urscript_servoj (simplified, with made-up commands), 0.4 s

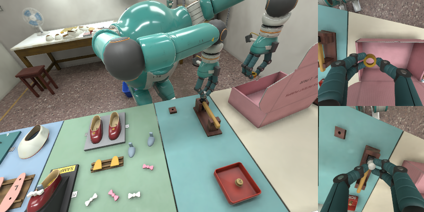R joints 128 41 -79 110 99 -86 7, 410 23 115, -1 -1 -100, 0 100 -1, 6, tips 0 -13 145, 12 13 147, -12 8 144. L joints 145 78 -105 112 -70 79 134, 487 209 166, 1 0 -100, 26 97 0, 19, tips 0 18 145, 12 -19 146, -12 -18 146. Torso joints 310. Base. Camera 727 -362 507, -65 33 -69, 54 84 -10
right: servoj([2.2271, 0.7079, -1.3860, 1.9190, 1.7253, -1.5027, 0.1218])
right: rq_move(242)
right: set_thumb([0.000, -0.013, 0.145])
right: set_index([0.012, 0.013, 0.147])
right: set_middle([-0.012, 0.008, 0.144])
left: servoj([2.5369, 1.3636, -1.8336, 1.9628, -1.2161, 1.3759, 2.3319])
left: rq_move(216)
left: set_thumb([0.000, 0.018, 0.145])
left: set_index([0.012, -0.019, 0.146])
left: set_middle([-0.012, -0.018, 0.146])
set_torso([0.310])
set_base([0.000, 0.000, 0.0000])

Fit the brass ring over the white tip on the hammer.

right: servoj([2.2243, 0.7052, -1.3881, 1.9163, 1.7212, -1.5004, 0.1215])
right: rq_move(255)
right: set_thumb([0.000, -0.002, 0.140])
right: set_index([0.012, -0.001, 0.142])
right: set_middle([-0.012, 0.003, 0.142])
left: rq_move(247)
left: set_thumb([0.000, 0.001, 0.138])
left: set_index([0.012, -0.003, 0.141])
left: set_middle([-0.012, -0.006, 0.142])
